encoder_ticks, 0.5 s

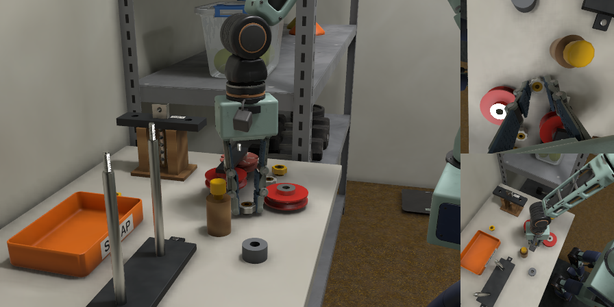R joints 15 29 41 123 -30 39 -82, 401 138 28, -1 0 -100, 77 64 0, 28. Torso joints 336. Base. Camera 22 854 405, 47 -82 -34, -87 -49 -1
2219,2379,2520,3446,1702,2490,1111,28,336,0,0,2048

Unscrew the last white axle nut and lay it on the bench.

2216,2383,2516,3446,1697,2486,1113,20,336,0,0,2048
